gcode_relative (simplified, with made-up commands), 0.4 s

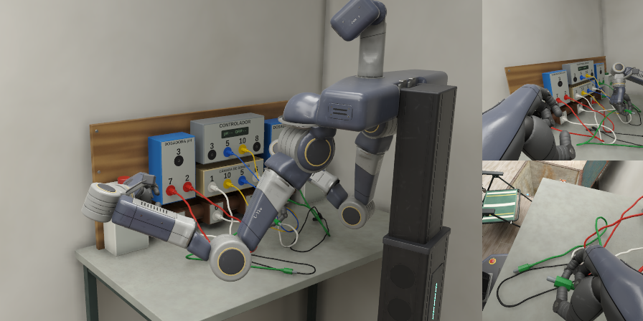R 348 -104 112, -45 -5 -89, 43 86 -27, 2, tips 17 35 106, 18 58 108, 6 46 61, -10 44 55, -22 42 50. L 423 331 294, -8 -75 -66, -64 55 -54, 13, tips 17 -27 106, 17 -67 107, 6 -43 74, -10 -40 66, -22 -39 60. Base. Camera -540 1322 769, 57 -78 -26, -81 -59 1

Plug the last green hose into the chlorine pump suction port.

T1 G91 G1 X18.5 Y-52.9 Z15.3 A-6.4 B-0.1 C-24.9 S0.0
T1 M100 (thumb) -1.1 -6.1 4.7
T1 M100 (index) -1.6 4.5 4.5
T1 M100 (middle) 0.0 -0.2 1.5
T2 G91 G1 X-0.1 Y0.3 Z0.0 A0.0 B0.0 C0.0 S12.8
